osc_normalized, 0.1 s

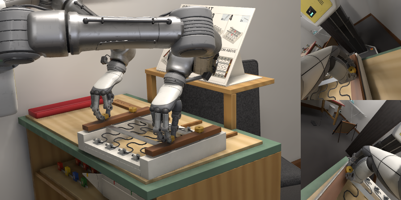R 527 -186 112, 1 -1 -100, -95 -32 0, 19, tips 16 32 134, 26 68 135, 6 66 136, -11 47 60. L 499 136 111, 1 -1 -100, 94 33 1, 18, tips 15 -32 134, 26 -64 136, 7 -68 135, -11 -47 60. Base. Camera -288 -1266 592, 55 79 -26, 81 -58 -5

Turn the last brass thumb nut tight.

[-0.001, 0.003, -0.003, 0.002, -0.001, -0.323, 0.93, 0.000, 0.000, 0.000, 0.000, 0.000, 0.000, 0.000, 0.000, 0.000, 0.000, 0.000, 0.000, 0.000, -0.002, 0.000, 0.001, 0.000, -0.328, 0.93, 0.000, 0.000, 0.000, 0.000, 0.000, 0.000, 0.000, 0.000, 0.000, 0.000, 0.000, 0.000, 0.000, 0.000, 0.000]
